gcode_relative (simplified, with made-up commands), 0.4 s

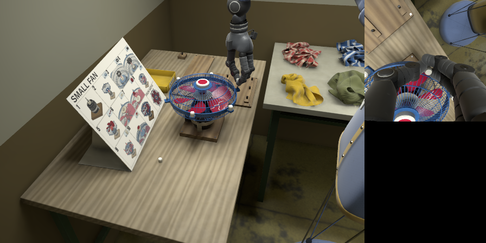R 552 -199 195, -9 6 -99, -83 55 11, 0, tips 0 -8 175, 15 2 175, -15 19 178. Base. Camera 316 779 782, 34 -70 -62, -91 -41 -4

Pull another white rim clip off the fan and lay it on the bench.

G91 G1 X3.5 Y35.2 Z30.4 A-0.4 B-0.3 C8.7 S0.0
